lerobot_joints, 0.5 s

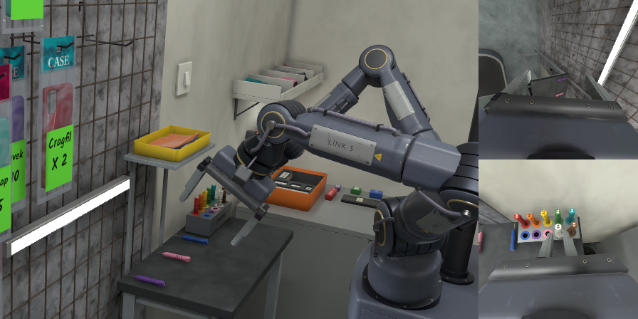R joints 15 40 16 106 -126 20 101, 605 -208 113, 69 6 -72, 8 -100 -1, 20. L joints -59 -40 -58 111 -55 64 -80, 373 432 290, 50 -2 -87, 86 7 50, 110. Torso joints 507. Base. Camera -66 1416 713, 36 -89 -28, -91 -40 10
{"right_j1.pos": 15.3, "right_j2.pos": 40.4, "right_j3.pos": 16.1, "right_j4.pos": 106.3, "right_j5.pos": -126.1, "right_j6.pos": 20.0, "right_j7.pos": 100.9, "right_grip.pos": 18, "left_j1.pos": -59.2, "left_j2.pos": -39.6, "left_j3.pos": -58.0, "left_j4.pos": 110.9, "left_j5.pos": -54.9, "left_j6.pos": 64.5, "left_j7.pos": -80.2, "left_grip.pos": 100, "t1.pos": 507.3, "forward.pos": 0.0, "left.pos": 0.0, "turn_left.pos": 0.0}

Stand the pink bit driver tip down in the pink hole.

{"right_j1.pos": 11.9, "right_j2.pos": 36.3, "right_j3.pos": 15.4, "right_j4.pos": 114.1, "right_j5.pos": -131.0, "right_j6.pos": 24.0, "right_j7.pos": 94.4, "right_grip.pos": 21, "left_j1.pos": -59.2, "left_j2.pos": -39.6, "left_j3.pos": -58.0, "left_j4.pos": 110.9, "left_j5.pos": -54.9, "left_j6.pos": 64.5, "left_j7.pos": -80.2, "left_grip.pos": 100, "t1.pos": 507.3, "forward.pos": 0.0, "left.pos": -0.1, "turn_left.pos": 0.0}
